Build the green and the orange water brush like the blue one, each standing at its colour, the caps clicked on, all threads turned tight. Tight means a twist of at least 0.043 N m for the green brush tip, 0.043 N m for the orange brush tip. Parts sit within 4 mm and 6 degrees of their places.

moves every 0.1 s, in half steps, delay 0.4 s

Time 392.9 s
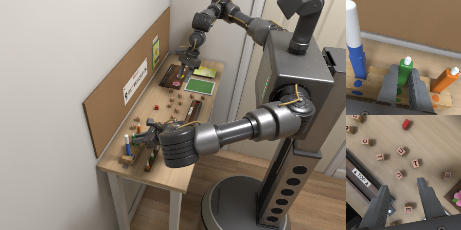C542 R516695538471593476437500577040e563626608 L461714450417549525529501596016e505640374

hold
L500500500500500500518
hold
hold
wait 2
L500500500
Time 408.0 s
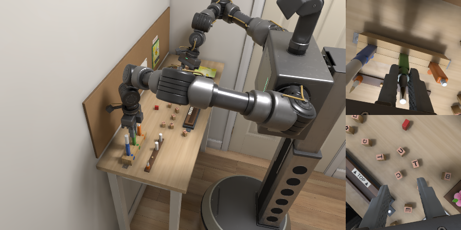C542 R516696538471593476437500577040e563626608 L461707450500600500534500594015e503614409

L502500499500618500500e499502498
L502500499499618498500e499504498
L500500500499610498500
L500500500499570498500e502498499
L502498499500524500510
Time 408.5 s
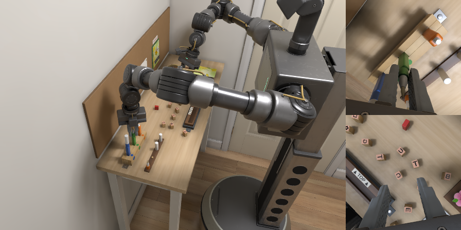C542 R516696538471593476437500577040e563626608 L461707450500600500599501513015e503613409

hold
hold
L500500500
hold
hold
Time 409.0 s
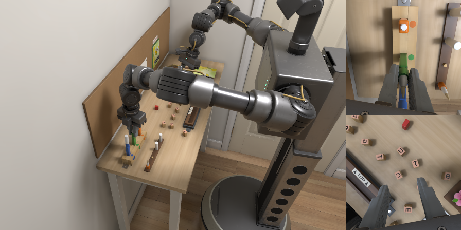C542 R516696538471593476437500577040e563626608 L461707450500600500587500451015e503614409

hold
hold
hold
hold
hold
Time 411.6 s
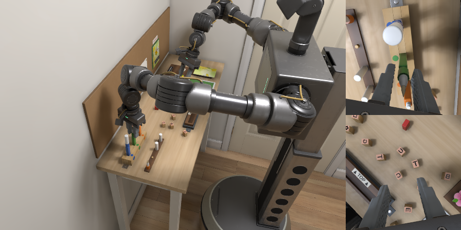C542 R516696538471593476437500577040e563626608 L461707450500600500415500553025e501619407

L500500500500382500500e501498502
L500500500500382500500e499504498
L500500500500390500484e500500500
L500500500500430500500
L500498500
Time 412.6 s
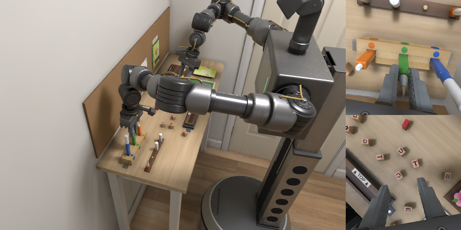C542 R516696538471593476437500577040e563626608 L461707450500600500463500407015e501619407

L502500499500616500500
L500500500499616498500e503488505
L500500500499618498500e501498504
L502500499500618500500e499502498
L502500499500618500500e499502498
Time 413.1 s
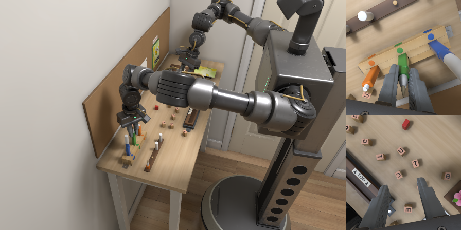C542 R516696538471593476437500577040e563626608 L461707450499600500412499452015e502615408

L502500499500618500500e500500500
L502500499500616500500e500500500
L502500499500618500500e500500500
L500500500500618500500e501498502
L500500500500618500500e499500504
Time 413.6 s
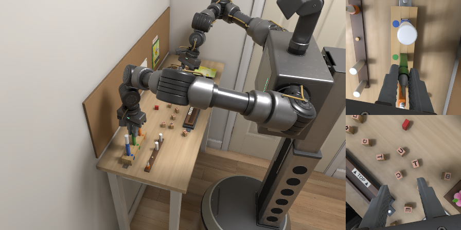C542 R516696538471593476437500577040e563626608 L461707450500600500417500556015e503614409

L500500500500618500500e499504502
L502500499500616500500
L502500499500618500500e500500500
L502500499500620500500e498508499
L500500500500618500500e498506501
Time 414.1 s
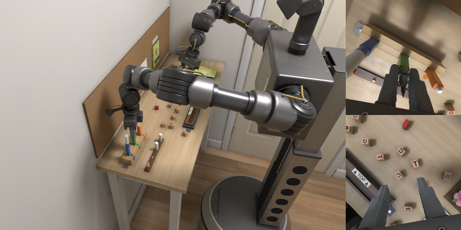C542 R516695538471593476437500577040e563626608 L461707450500600500512500599015e503614409

L500500500500618500500e501498502
L500500500500616500500e501498502
L500500500500618500500e500500500
L500500500500610500500
L502500499500570500500
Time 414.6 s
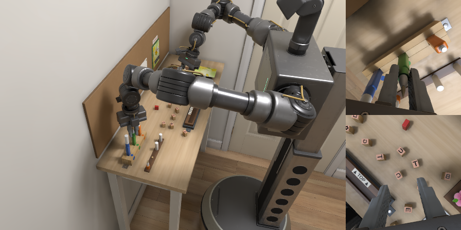C542 R516696538471593476437500577040e563626608 L461707450500600500594500534015e503614409

L502500499500526500510
hold
hold
hold
hold
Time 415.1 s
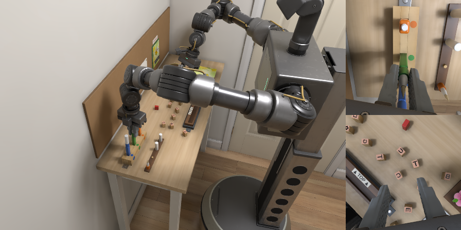C542 R516696538471593476437500577040e563626608 L461707450499600500587501451015e503612410

hold
L500500500500450500500
L500500500500402500500
L500500500500384500500
L500500500500382500500
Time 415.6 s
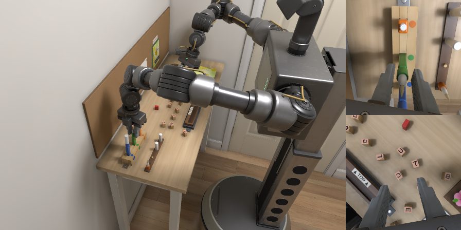C542 R516696538471593476437500577040e563626608 L462708450500600500587500451025e503612410

L500500500500382500500
L500500500500382500500e497518495
L500500500500382500500e499502498
L500498500500384500500e500500500
L502498499500384500500e500500500
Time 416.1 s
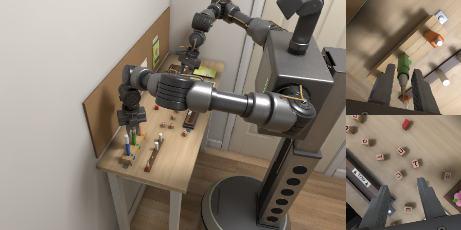C542 R516696538471593476437500577040e563626608 L461708450500600500592500538025e502618408

L502500499500384500500e501496502
L500500500500382500500
L500500500500382500500e499502498
L500500500500382500500e501496502
L500500500500384500500e501496502
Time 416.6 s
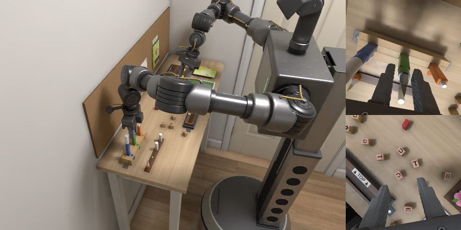C542 R516696538471593476437500577040e563626608 L461707450500600500508500600025e501620407

L501500502500384500500e501498502
L500498500500382500500e500498500
L502500499500382500500e499502498
L501500498500382500500e499502498
L500500500500382500500e501498502
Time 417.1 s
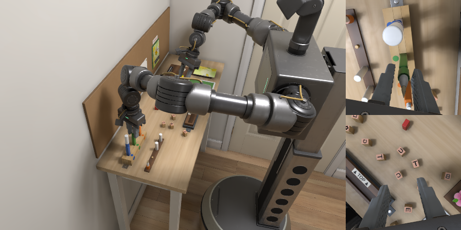C542 R516696538471593476437500577040e563626608 L461708450500600500415500552025e501620407

L500498500500382500500e500500500
L500500500500382500500e500500500
L500500500500390500484e500500500
L500500500500432500500
L500500500500474500500
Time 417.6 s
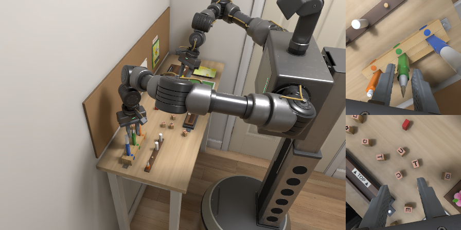C542 R516696538471593476437500577040e563626608 L461707450500600500415500448025e501619407

hold
hold
hold
L500500500500510500500
L500500500500550500500
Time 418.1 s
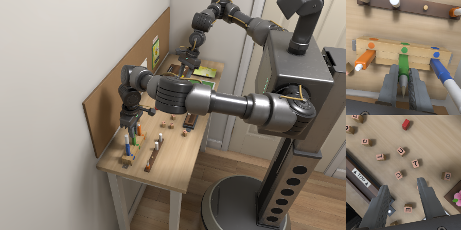C542 R516696538471593476437500577040e563626608 L461708450500600500463500407015e501620407

L500500500500592500500e505476505
L500500500500612500500
L502500499500618500500
L500500500500618500500
L500500500500618500500e501494504
L502500499500618500500e500498500
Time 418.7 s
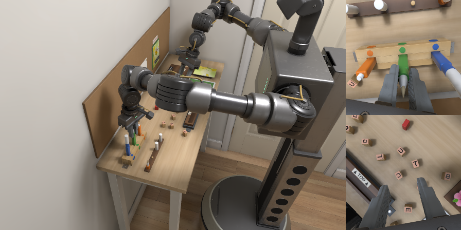C542 R516696538471593476437500577040e563626608 L461708450500600500433500426015e502618408

L502500499500618500500e499502498
L502500499500616500500e499502498
L502500499500616500500e499502502
L500500500499618498500e501500502
L500500500499618498500e499504504
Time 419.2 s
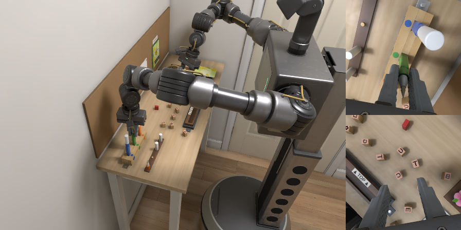C542 R516696538471593476437500577040e563626608 L461708450500600500404500526015e503614409

L502500499500618500500e499502498
L502500499500618500500e500500500
L502500499500616500500e501498502
L500500500500616500500e500500500
L500500500500618500500e500500500
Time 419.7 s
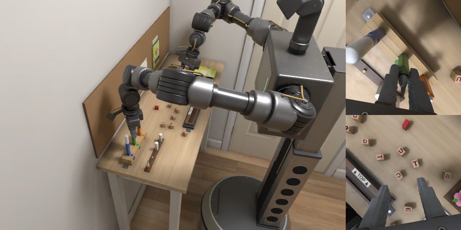C542 R516696538471593476437500577040e563626608 L461708450500600500479500598015e503614409

L500500500500618500500e500500500
L500500500500618500500e500500500
L502500499500618500500e499500498
L502500499499618498500e500502500
L502500499499610498500e501500502
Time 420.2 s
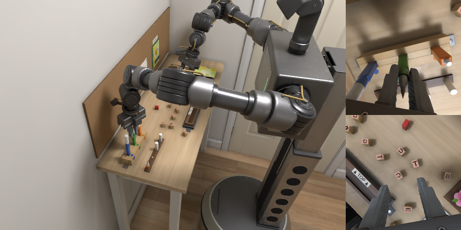C542 R516696538471593476437500577040e563626608 L461708450500600500578500563015e503614409

L502500499500570500500
L502500499500526500500
hold
hold
L502500499500500500510
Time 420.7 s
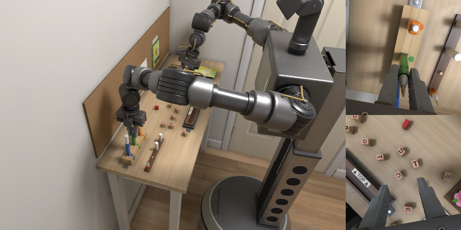C542 R516696538471593476437500577040e563626608 L461708450500600500592500462016e503614409

hold
hold
L500498500
L500498500500492500500
L500500500500452500500
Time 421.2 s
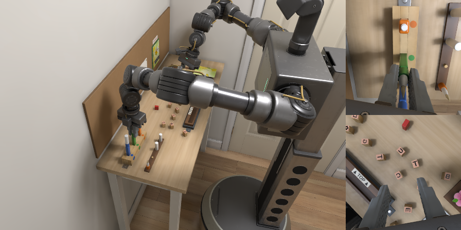C542 R516696538471593476437500577040e563626608 L461708450500600500587500451017e503614409

L500500500500408500500
L500500500500386500500
L499500498500382500500
L499500498500384500500e497516495
L500500500500382500500
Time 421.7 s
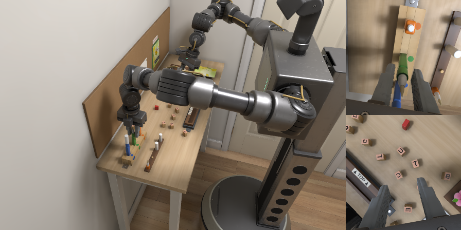C542 R516696538471593476437500577040e563626608 L462708450500600500597500474025e503615409

L501500502500382500500e500502500
L500500500500382500500e501494504
L500498500500384500500e501496502
L500498500500392500483e501498496
L500500500500430500500
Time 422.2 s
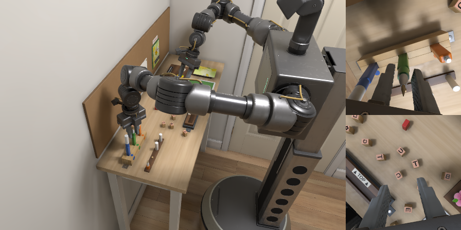C542 R516696538471593476437500577040e563626608 L462708450500600500567500574025e501620407

hold
L502500499500496500500
L502500499500508500500
L500500500500550500500
L500500500500594500500
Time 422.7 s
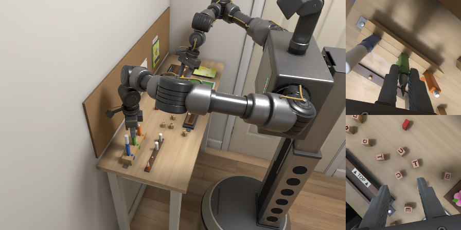C542 R516696538471593476437500577040e563626608 L461708450500600500488500599015e501620407

L500500500500614500500e506472509
L500500500500618500500
L500500500500618500500e504484507
L500500500500618500500e501498502
L500500500500620500500e500500500
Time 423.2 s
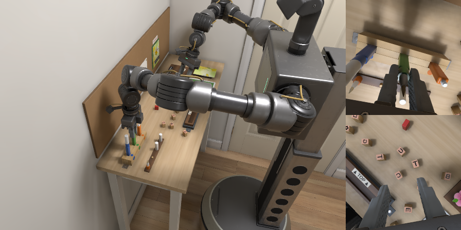C542 R516696538471593476437500577040e563626608 L461708450500600500533500594016e502618408

L502500499500616500500e500498500
L502500499500618500500e501498496
L501500502500610500500
L502498501500570500500
L502498499500526500500
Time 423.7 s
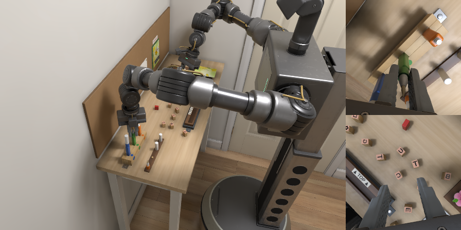C542 R516696538471593476437500577040e563626608 L461708450500600499599500513016e503614410

hold
hold
hold
hold
hold
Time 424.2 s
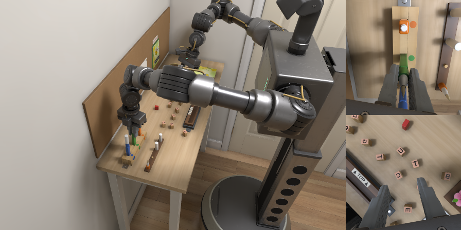C542 R516696538471593476437500577040e563626608 L461708450500600500587500451015e503613410

L501498498
hold
hold
hold
L502498499500500500510
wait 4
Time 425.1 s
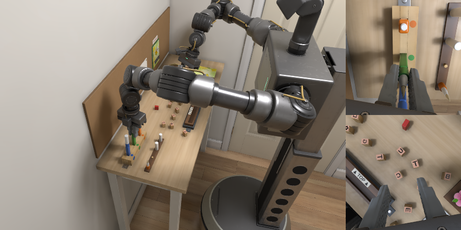C542 R516696538471593476437500577040e563626608 L461708450500600500587500451015e503613410

hold
L500500500500474500500
L499500498500428500500
L500500500500394500500
L502500499500384500500
